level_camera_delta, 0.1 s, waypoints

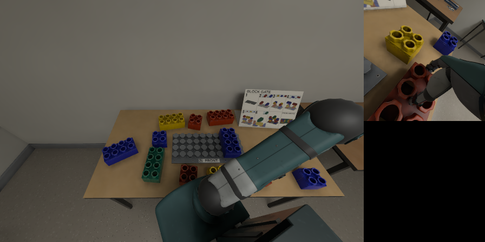R 464 785 274, -23 96 16, 97 22 5, 84, tips 16 -2 125, 21 97 126, 4 98 125. Base. Camera 856, 0 75 66, 100 0 0

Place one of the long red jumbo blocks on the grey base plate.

R500486501500500500485t499518501i500487501m500492500 B500500500
